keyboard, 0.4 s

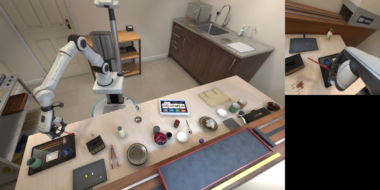R -553 810 432, 23 96 14, -36 22 -91, 0, tips 25 56 155, 26 77 157, 10 64 89, -15 61 79, -31 59 72. Base. Camera 985, 0 72 70, 100 0 0

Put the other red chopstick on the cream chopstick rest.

> a57 f38 s15 q16 j1
